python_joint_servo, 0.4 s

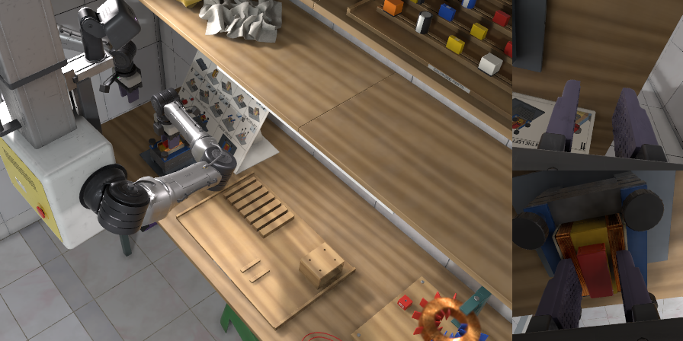R joints 63 -6 -84 80 62 -93 87, 439 153 110, 0 0 -100, -7 -100 0, 34. L joints 86 70 -98 121 83 -81 -127, 419 342 199, 0 0 -100, -2 100 0, 32. Torso joints 388. Base. Camera -344 -1048 1544, 47 47 -74, 73 -68 3
right.servo_j([1.102, -0.097, -1.470, 1.389, 1.082, -1.622, 1.517])
right.gripper.move(0.034)
left.servo_j([1.496, 1.218, -1.711, 2.112, 1.442, -1.409, -2.212])
left.gripper.move(0.032)
torso.move(0.388)
base.move(0.000, 0.000, 0.000)

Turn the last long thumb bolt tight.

right.servo_j([1.138, -0.084, -1.444, 1.441, 1.118, -1.667, 1.543])
left.servo_j([1.497, 1.218, -1.710, 2.112, 1.443, -1.410, -2.212])
